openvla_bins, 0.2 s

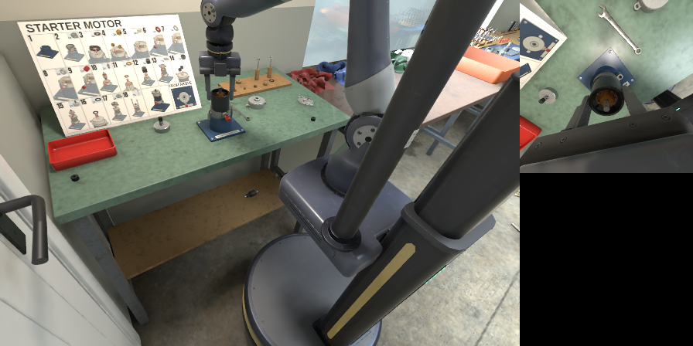R -120 -235 792, -9 72 68, 98 -5 18, 56. Base. Camera 1353, 9 -72 -69

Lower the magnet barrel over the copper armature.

128 128 128 128 128 128 115 128 128 128
